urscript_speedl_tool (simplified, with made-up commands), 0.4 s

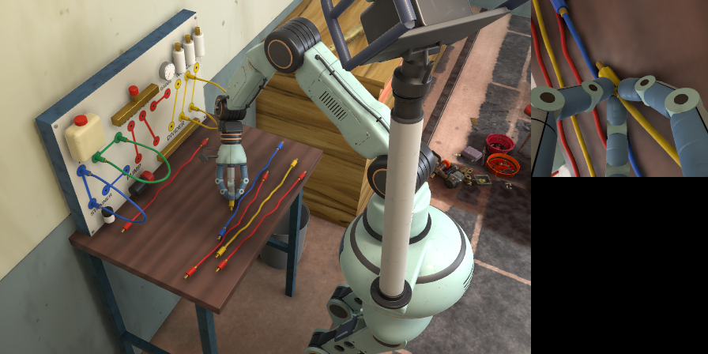R -91 1085 1040, 1 80 -60, -2 60 80, 6, tips 0 -14 146, 9 3 145, -9 3 145. Base. Camera 1948, 0 70 72, 100 -1 0

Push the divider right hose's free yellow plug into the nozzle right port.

speedl(in_tool([-0.006, -0.036, -0.108, 0.18, 0.13, 0.28]), a=5)
rq_move(255)
set_thumb([0.000, -0.007, -0.001])
set_index([0.000, 0.000, 0.000])
set_middle([0.000, 0.000, 0.000])
set_base([0.000, 0.000, 0.000])
